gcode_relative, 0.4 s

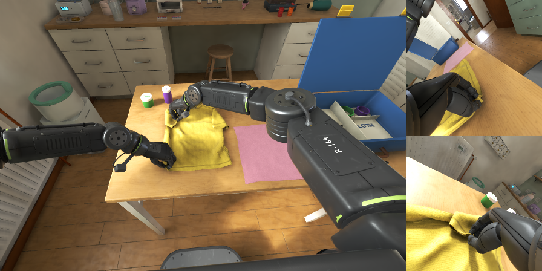R 639 64 17, 0 6 -100, 60 80 5, 0, tips 14 36 101, 17 48 104, 4 50 103, -11 48 102, -23 50 92. L 420 103 12, 0 -6 -100, -4 100 -6, 0, tips 13 -36 102, 17 -48 104, 3 -49 104, -11 -45 102, -24 -47 92. Base. Camera 129 -5 542, 62 -5 -79, -8 -100 0

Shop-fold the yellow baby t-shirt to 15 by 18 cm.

T1 G91 G1 X-0.3 Y-0.6 Z-0.6 A0.0 B0.0 C0.0 S0.0
T1 M100 (thumb) 0.8 3.9 -0.3
T1 M100 (index) -0.3 -3.6 0.4
T1 M100 (middle) -0.7 -4.2 0.8
T1 M100 (ring) 0.0 -3.9 0.1
T1 M100 (little) 0.1 -3.8 0.0
T2 G91 G1 X0.0 Y0.0 Z0.0 A0.0 B0.0 C0.0 S0.5
